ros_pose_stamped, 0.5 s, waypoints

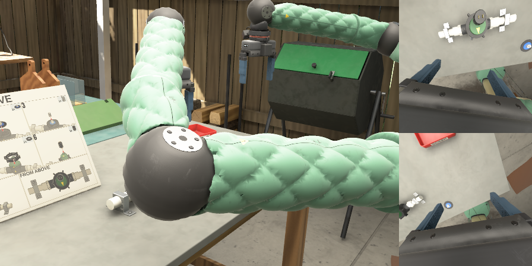R 755 57 268, 0 0 -100, 0 -100 0, 110. L 577 524 238, -1 0 -100, -14 -99 0, 110. Camera -248 1054 511, 76 -58 -30, -60 -80 3
right_pose: {position: {x: 0.7546, y: 0.0569, z: 0.2676}, orientation: {x: 1.000, y: 0.000, z: -0.001, w: 0.001}}
right_gripper: {position: 0.1100}
left_pose: {position: {x: 0.5771, y: 0.5242, z: 0.2375}, orientation: {x: -0.998, y: 0.068, z: 0.004, w: 0.001}}
left_gripper: {position: 0.1100}

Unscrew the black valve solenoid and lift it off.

right_pose: {position: {x: 0.7463, y: 0.1249, z: 0.2677}, orientation: {x: 0.999, y: 0.045, z: -0.001, w: 0.001}}
left_pose: {position: {x: 0.5798, y: 0.5218, z: 0.2382}, orientation: {x: -0.997, y: 0.073, z: 0.001, w: 0.002}}
